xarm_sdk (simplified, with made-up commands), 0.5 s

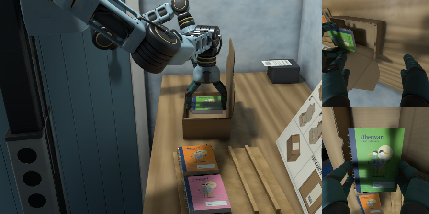R 462 -46 103, -1 -1 -100, 97 -23 -1, 96, tips 18 -57 131, 19 55 132, -19 55 131, -19 -57 132. L 492 179 176, 22 -47 -86, 18 88 -44, 112, tips 19 66 132, 19 -66 131, -19 -66 131, -19 66 131. Base. Camera 190 -1175 610, 10 91 -40, 99 -13 -5
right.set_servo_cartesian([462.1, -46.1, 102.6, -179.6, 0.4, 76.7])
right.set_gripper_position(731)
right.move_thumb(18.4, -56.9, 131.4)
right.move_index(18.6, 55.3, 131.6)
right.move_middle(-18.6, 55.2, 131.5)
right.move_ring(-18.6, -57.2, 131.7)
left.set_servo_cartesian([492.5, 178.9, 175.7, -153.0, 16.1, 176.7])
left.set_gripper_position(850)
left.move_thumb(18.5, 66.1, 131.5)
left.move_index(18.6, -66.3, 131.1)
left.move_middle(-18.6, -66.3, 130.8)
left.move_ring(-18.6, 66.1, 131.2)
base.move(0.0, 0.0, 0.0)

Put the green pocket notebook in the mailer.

right.set_servo_cartesian([471.8, -1.2, 38.3, -179.9, 0.0, 76.9])
right.set_gripper_position(618)
right.move_thumb(18.4, -43.9, 133.3)
right.move_index(18.6, 33.3, 133.2)
right.move_middle(-18.6, 32.8, 133.2)
right.move_ring(-18.6, -35.4, 134.1)
left.set_servo_cartesian([492.5, 179.7, 175.6, -152.9, 16.1, 176.7])
left.move_thumb(18.5, 66.0, 131.6)
left.move_index(18.6, -66.2, 131.2)
left.move_middle(-18.6, -66.4, 130.9)
left.move_ring(-18.6, 66.0, 131.2)
